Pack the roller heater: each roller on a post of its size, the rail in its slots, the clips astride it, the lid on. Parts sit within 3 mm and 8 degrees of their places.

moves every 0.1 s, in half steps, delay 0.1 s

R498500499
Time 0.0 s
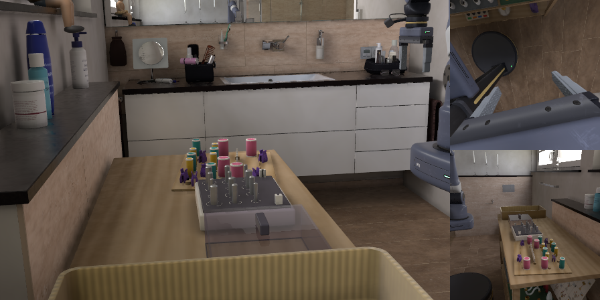C514 R646541674500600500474500597110e647449596

B500497499
B502488496
B504476493
B505465489
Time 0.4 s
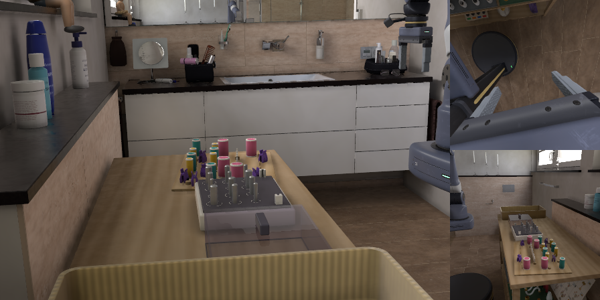C514 R646541676500600500475500597110e646449598

B506456486
B507447483
R499500502 B508440481
B509437480
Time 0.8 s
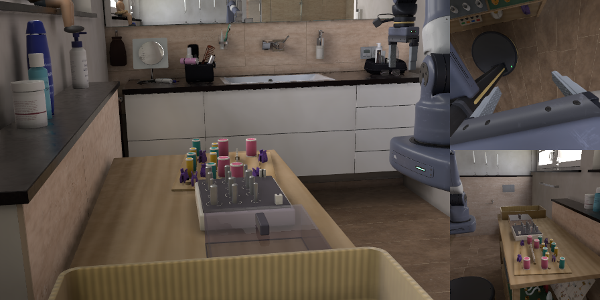C514 R642542696500600500479500598110e640449616

B509434480
B509434480
B508438480
B507444482
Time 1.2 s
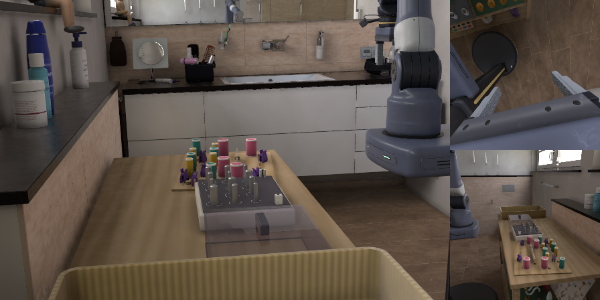C514 R639542724500600500485500599110e631449643

B507450484
B506458487
B505468490
B503479493
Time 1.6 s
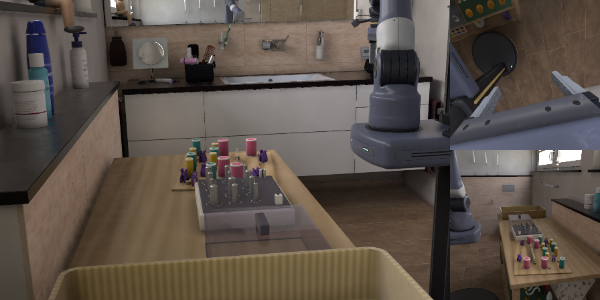C514 R637542744500600500490500599110e626449665

B501490497
hold
hold
hold
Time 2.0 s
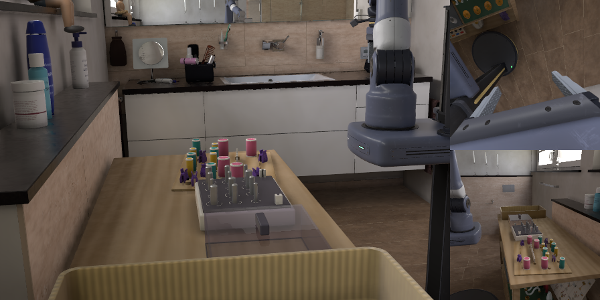C514 R638541747500600500491500600110e625449670

hold
hold
hold
R483500485500500500460
R465500469500500500460
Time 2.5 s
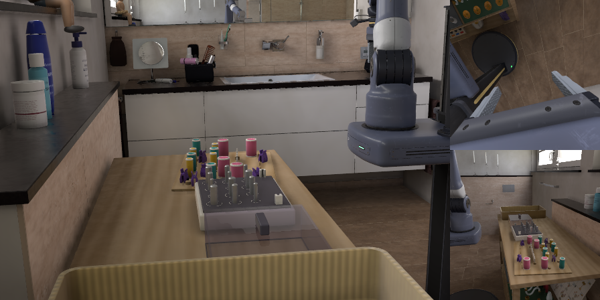C514 R637542747500600500490500600110e625449670

R443498451500500500460
R428498437500500500460
R420500428500500500463
R418500427
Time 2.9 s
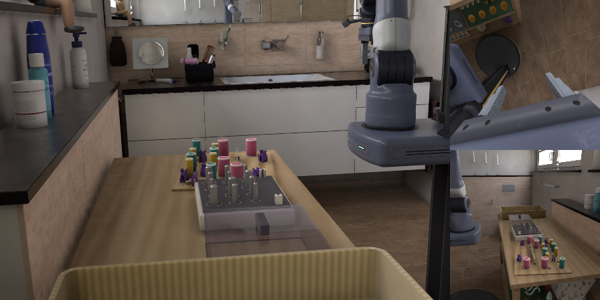C514 R626541738500600500491500600083e622447661

R418500427
R415500425
R415500425
R415500427
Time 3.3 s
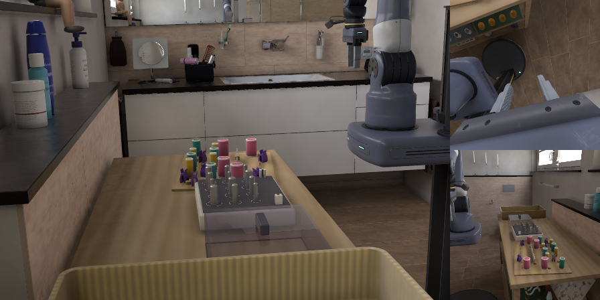C514 R608542721500600500491500600055e621446646

R415500427
R415498427
R415498427
R414500426
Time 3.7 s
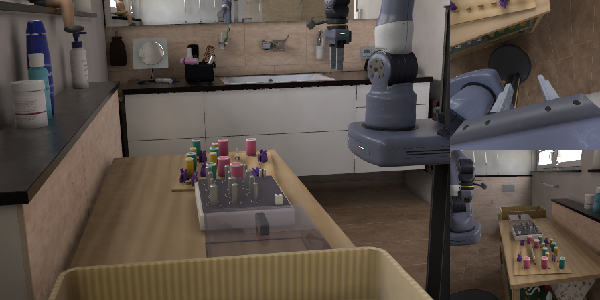C514 R590542705500600500491500600055e626446638

R414500426
R415500427
R414500426
R413500428
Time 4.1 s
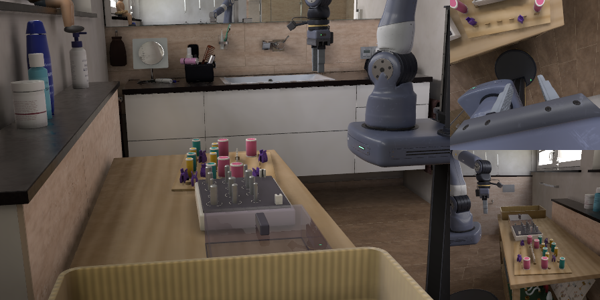C514 R572542689501600500491500600055e629446639

R413498428
R414498429499500502500
R413500428
R413502428
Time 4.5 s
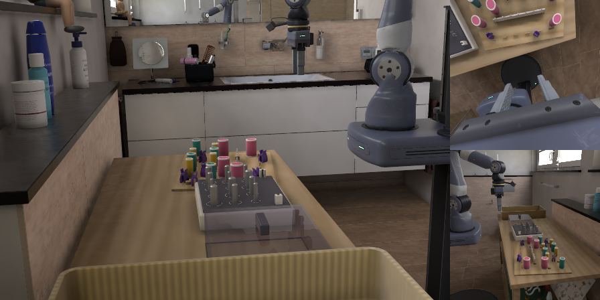C514 R554542673501600500491500600055e625446645

R412504425
R412510425
R413518428
R416528430
